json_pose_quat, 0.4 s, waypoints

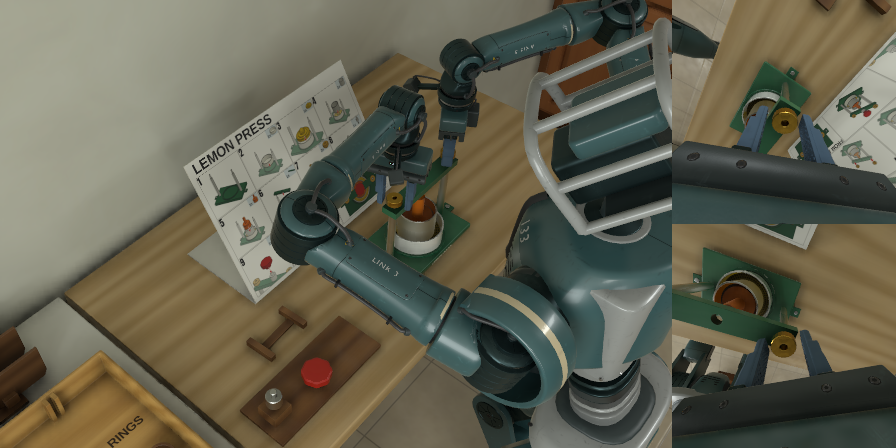R 406 -179 1043, 0 0 -100, 53 -85 0, 41. L 402 -9 1044, -1 -1 -100, 93 37 -1, 41. Base. Camera -165 811 2033, 45 -52 -73, -75 -66 1
{"right": {"position": [0.406, -0.179, 1.043], "rotation": [0.001, 0.961, 0.278, 0.000], "gripper": 0.041}, "left": {"position": [0.402, -0.009, 1.044], "rotation": [0.000, -0.563, -0.826, 0.005], "gripper": 0.041}, "base": [0.000, 0.000, 0.000]}

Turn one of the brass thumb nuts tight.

{"right": {"rotation": [0.001, 0.749, 0.663, 0.000]}, "left": {"position": [0.402, -0.009, 1.043], "rotation": [-0.002, -0.154, -0.988, 0.004]}}
